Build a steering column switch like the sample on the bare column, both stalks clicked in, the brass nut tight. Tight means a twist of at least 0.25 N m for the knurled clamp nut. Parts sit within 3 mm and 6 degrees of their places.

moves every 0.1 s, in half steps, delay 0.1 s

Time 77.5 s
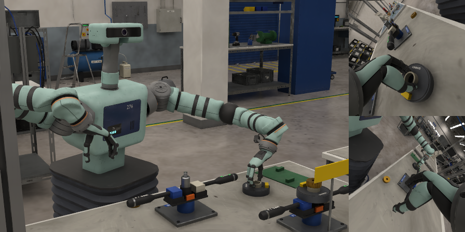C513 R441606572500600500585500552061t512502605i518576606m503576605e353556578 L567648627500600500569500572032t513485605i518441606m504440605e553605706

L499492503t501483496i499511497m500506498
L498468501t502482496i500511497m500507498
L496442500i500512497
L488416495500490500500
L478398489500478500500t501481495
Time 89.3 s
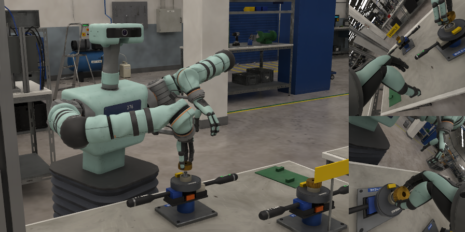C513 R505615584500600500531500595035t513512605i518560605m504560605e429581554 L524606642500600500427500568061t512498605i518424605m503424605e548552720

R500510504497500495500
R498512505
R496512502
R498508501
R498506501
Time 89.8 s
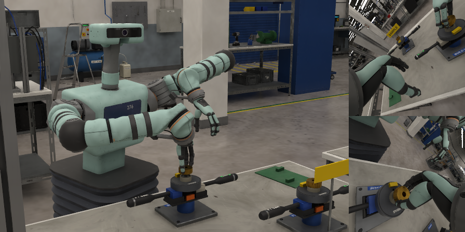C513 R505619584502600499531500595035t513512605i518560605m504560605e428583554 L524606642500600500427500568061t512498605i518424605m503424605e548552720

hold
R498500501499506498500t500518497
R500498500499528498500
R500498500500554500500
R500498500500580500500
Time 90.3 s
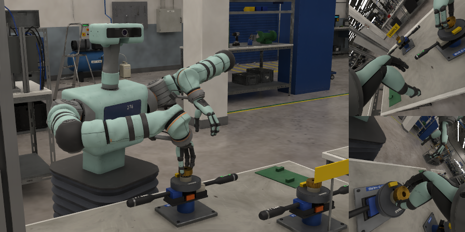C513 R505620584503600498545501589035t513512605i518560605m504560605e426583553 L524606642500600500427500569061t512498605i518424605m503424605e548552720

R500498500500600500500
R500498500502608499500
R499498498501610497500
R499498498499608498500
R500498500500606500500
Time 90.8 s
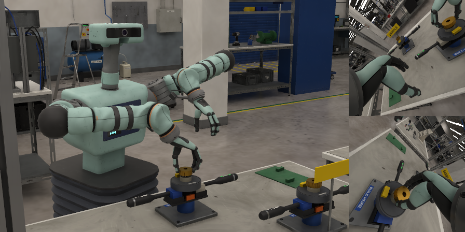C513 R506620584500600497599500513035t512513605i518560605m504560605e415573552 L524606642500600500427500568061t512498605i518424605m503424605e548552720

R500498500500590500500
R499498498499568498500
R498498501499538498500
hold
R498498501498502501500t504517497m500493498
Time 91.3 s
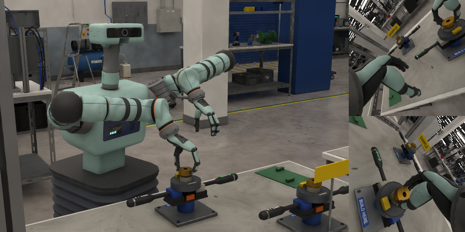C513 R506620584499600498588499453035t511513605i518560605m504560605e423564555 L524606642500600500427500569061t512498605i518424605m503424605e548552720

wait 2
Rt502513498i499492498m500494498
Rt500504500i500497500m500498500
Rt500499500i500501500m500501500
Rt500499500i500501500m500502500
Rt500499500i500502500m500502500
Rt500498500i500502500m500503500
Rt500495500i500507500m500507500
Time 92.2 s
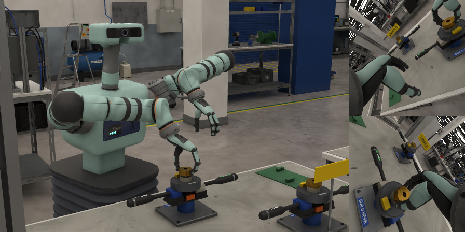C513 R506620584499600497588500452040t511510605i518562605m503562606e424564556 L524606642500600500427500568061t512498605i518424605m503424605e548552720

Rt501494500i500510500m500509500
Rt501497500i500508500
Rt501500500
hold
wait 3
R496498502502500499500
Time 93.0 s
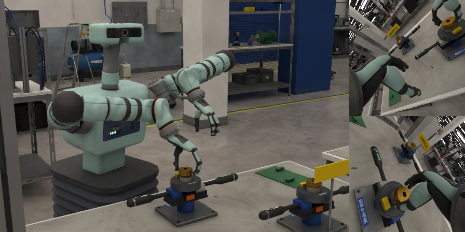C513 R506620584499600497588500452053t512506605i518572605m503572606e424564556 L524606642500600500427500568061t512498605i518424605m503424605e548552720

R486500508504500498500
R476500511505498497500
R474498494504488498500
R473498471501476502500
R463498470500472500500
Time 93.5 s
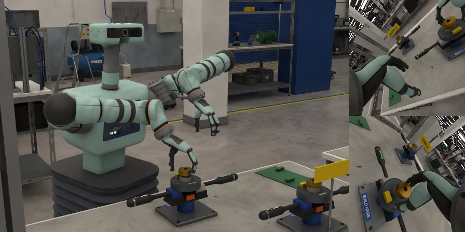C513 R502621583500600500591500458055t512506605i519575605m503573606e419565554 L524606642500600500427500568061t512498605i518424605m503424605e548552720

R455498479500472500500i499496500
R454498500500470500500i499494500
R460498519500470500500i500492501
R476498531500470500500i501492501
R491498539501470502500i503494500
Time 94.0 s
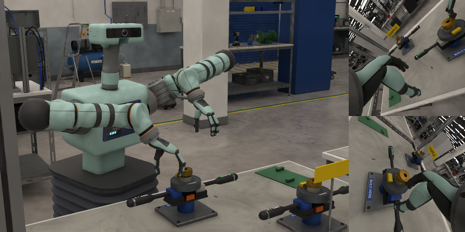C513 R491621581501600499599499485053t512506605i515571605m503572606e403568552 L523606641500600500427500569061t512498605i518424605m503424605e548552720

R503498539501470502500i502499500
R510498540501468502500i501502500e518502499
R525502534501468502500i500504500m502509501e531504499
R539504522501468502500m502511501
R545504503501470502500m502515501
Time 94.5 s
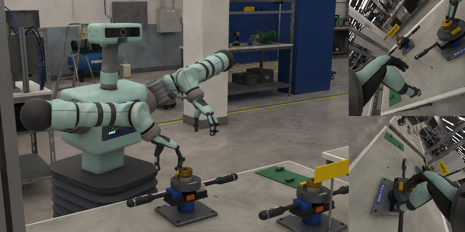C513 R494620590501600500599499516048t512506605i517571605m504564604e407569552 L523605642500600500427500568061t512498605i518424605m503424605e548552720

R547504481501470502500m500515501
R534502466499470503500m500510500
R521498459500472500500m499503500
R515496460499472498500m499496500
R510496460499472498500m499494500
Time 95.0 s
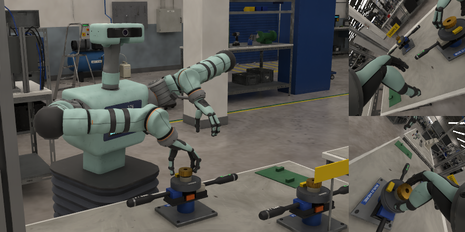C513 R503621582500600500592500540057t512506605i518573605m505578605e412573551 L524606641500600500427499568061t512498605i518424605m503424605e548552720

R500498457500472500500i500498500m499495500
R488498457500470500500
R473498467499470498500i500495500
R463498482499472498500i500493500
R460498501498470501500
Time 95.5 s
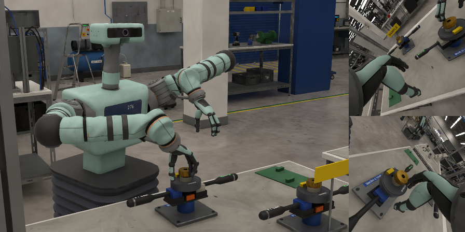C513 R501621572501600500577499564055t512506605i516575605m503573605e412579550 L524606641499600500427499568061t512498605i518424605m503424605e548552720

R462498518498470501500i502495501
R471498527498470501500
R480500534499468503500i502501500
R492502543499468503500i501503500m502506501
R509504545499468503500m502509502
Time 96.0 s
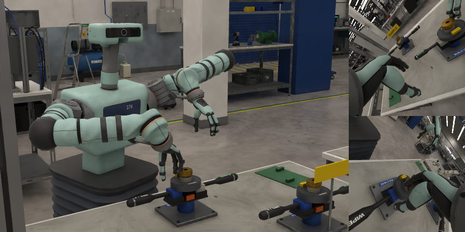C513 R493620575501600500557499582048t512506605i518569605m503564604e409580550 L523606641500600500427500569061t512498605i518424605m503424605e548552720

R528504539499470503500m501513502e554504507
R545504528499470503500m500514502
R550502509498470501500m500512501
R546500498498474501500m499506500
R531498506498486501500m498499500
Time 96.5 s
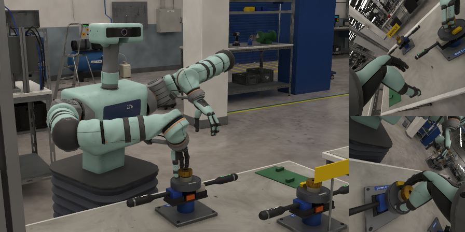C513 R502622582500600501530499595056t512506605i518572606m505578606e424582553 L524606642500600500427500568061t512498605i518424605m503424605e548552720

R511498517497496499500m498495500
R500496513m499494500
hold
hold
R499498503
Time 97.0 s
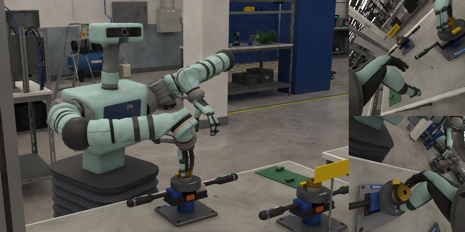C513 R505621584500600500526500596054t512506605i518572606m504573606e430582555 L524606642500600500427500569061t512498605i518424605m503424605e548552720

hold
R497496499
R493496490
R491496484
R508496482
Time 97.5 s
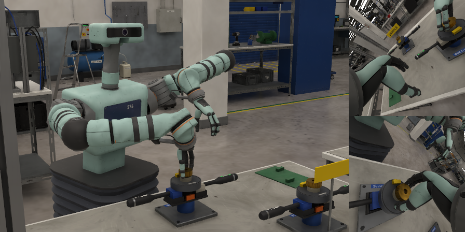C513 R505621582500600500526500596054t512506605i518572606m504573606e429582554 L524606642500600500427500568061t512498605i518424605m503424605e548552720

R526496481
R527498470i499497500m500499499
R515498456i498495500
R491498455i499494500e500514500
R468498463i500493500
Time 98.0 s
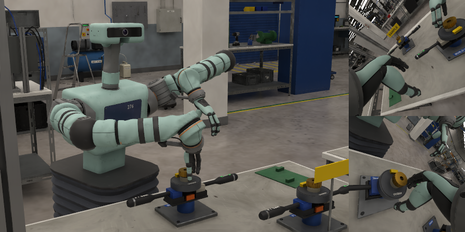C513 R509621573500600500526500596054t512506605i516574605m504572605e434584556 L525606642499600500427500568061t512498605i518424605m503424605e548552720

R453498480i501494500
R447498499
R449498514
R453500527i501502500
R466502543i501503500m503508501
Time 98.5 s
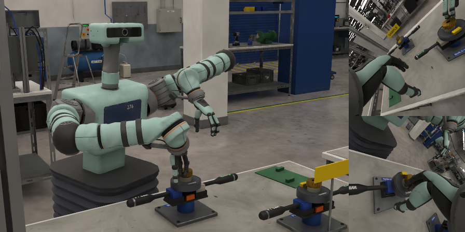C513 R499621570501600500528500596048t512506605i517568605m502565604e424584552 L524606641500600500427500569061t512498605i518424605m503424605e548552720

R486504553i500503500m502510502
R512504552m501513502
R534502543m500514502
R546500523i500501500m500511501
R548500504m497505500
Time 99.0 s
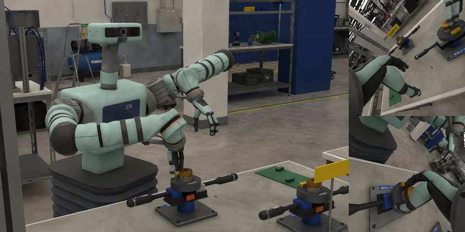C513 R499621581500600500526500597055t512506605i517571605m506577606e423585552 L523605642500600500427500568061t512498605i518424605m503424605e548552720

R542498493
R535496485m498495500
R525496471m499494500
R511498458i500496501m500494500
R490498456i500494501
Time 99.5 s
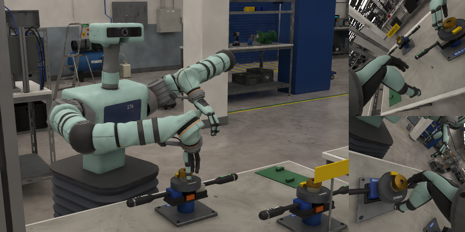C513 R510622575500600500526500596056t512506605i517576605m503574606e435585556 L524606642500600500427500568061t512498605i518424605m503424605e548552720

R468498463
R455498479i501493500
R447498499i502495500
R447498515
R452500528i502502500e462496489
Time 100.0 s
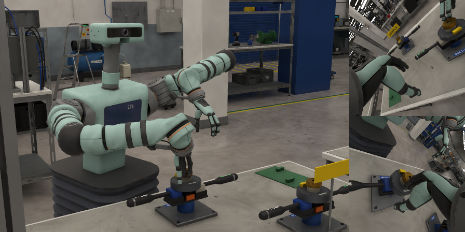C513 R501622569501600500528500596049t512506605i517568606m501567605e427585553 L524606641500600500427500569061t512498605i518424605m503424605e548552720

R465500544i501503500m502509501
R485502556i500504500m502514501
R512504555m502516501
R535504544m501517501
R546502523m500513501
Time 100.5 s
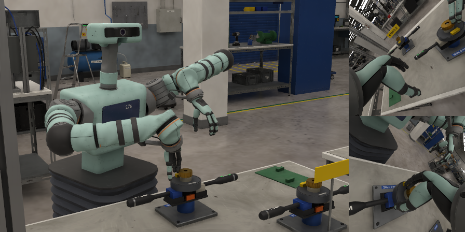C513 R496622580501600500526500596053t513506605i518572606m506571605e421585552 L523605642500600500427500568061t512498605i518424605m503424605e548552720

R544500506m498506500
R527498508m498498500
R511496517m498493500
R501496515m499493500
hold
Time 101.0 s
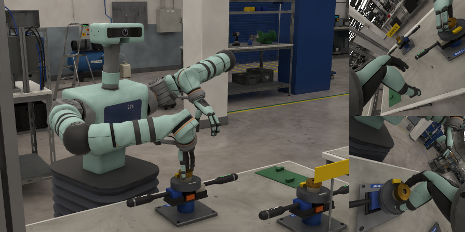C513 R505622583500600500526500596055t512506605i518573606m504575605e430586554 L524606642500600500427500569061t512498605i518424605m503424605e548552720

Rm500498500
hold
hold
hold
R495498503
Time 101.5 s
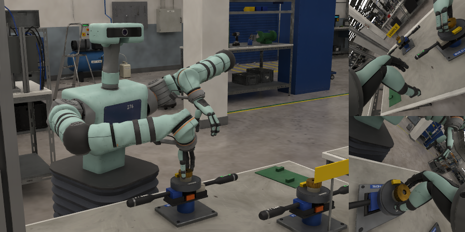C513 R506622584500600500526500596054t512506605i518572606m503572605e430586555 L524606641500600500427500568061t512498605i518424605m503424605e548552720

hold
hold
hold
R493496490
R492496481
R508496482
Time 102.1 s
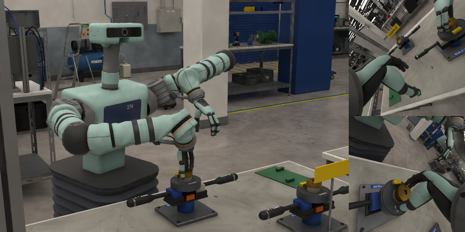C513 R505622583500600500526500596054t512506605i518572606m503572605e429586554 L524606642500600500427500568061t512498605i518424605m503424605e548552720

R526498481
R526498468i500496500
R515498456i500494500
R489498447
R463498448i500491500
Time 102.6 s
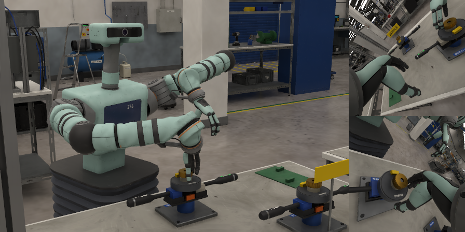C513 R510622575500600500526500596056t512506605i518577605m503573605e434586556 L524606642500600500427500568061t512498605i518424605m503424605e548552720

R439496472i501492500
R428496502
R437496534i500502500e441494484
R454498557
R490500569
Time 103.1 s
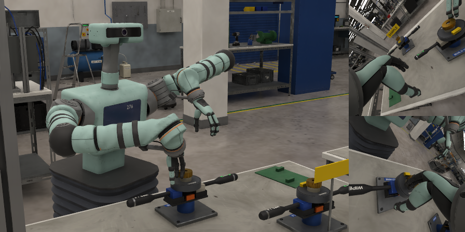C513 R496622570501600500527500596049t512506605i518569605m503567605e420585552 L523606641500600500427500569061t512498605i518424605m503424605e548552720

R525500568i500502500m501504500
R553498547m500501500
R564498518
R541498505
hold
